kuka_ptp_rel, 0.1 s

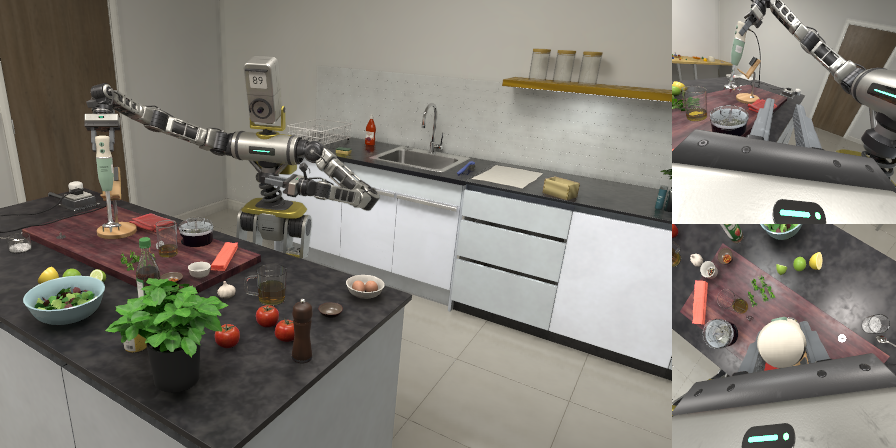R joints 122 42 -95 37 -72 91 -30, 598 -405 381, 46 24 -85, 47 -88 0, 44. L joints 17 56 -13 117 -32 59 -69, 363 133 257, 0 -100 10, -100 0 1, 28. Torso joints 473. Base. Camera 2198 851 831, -91 -22 -36, -25 97 3

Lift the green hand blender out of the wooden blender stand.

R: PTP_REL {A1 0.04, A2 0.02, A3 -0.01, A4 0.05, A5 0.00, A6 0.03, A7 0.03}
R: GRIP(34.0)
